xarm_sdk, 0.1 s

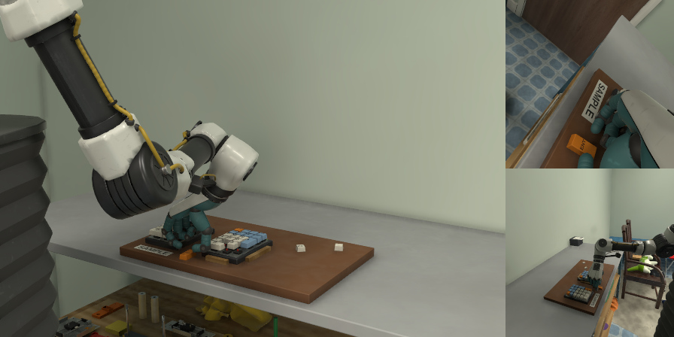R 405 -265 28, 0 0 -100, 29 96 0, 14, tips 17 26 106, 17 68 107, 6 43 74, -10 40 66, -21 39 59. Base. Camera -771 -684 485, 95 23 -22, 23 -97 -1
arm.set_servo_cartesian([404.9, -265.0, 28.4, 179.9, 0.0, 162.9])
arm.set_gripper_position(126)
arm.move_thumb(17.3, 26.2, 106.3)
arm.move_index(17.2, 67.7, 107.5)
arm.move_middle(6.1, 43.1, 74.2)
arm.move_ring(-9.5, 39.9, 65.8)
arm.move_little(-20.9, 39.5, 59.1)
base.move(0.0, 0.0, 0.0)

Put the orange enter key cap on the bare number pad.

arm.set_servo_cartesian([405.1, -266.0, 22.6, 179.9, 0.0, 162.9])
arm.set_gripper_position(61)
arm.move_thumb(17.3, 31.1, 106.3)
arm.move_index(17.2, 62.8, 107.5)
arm.move_middle(6.1, 43.1, 74.3)
arm.move_ring(-9.5, 39.9, 65.2)
arm.move_little(-20.7, 39.5, 59.2)
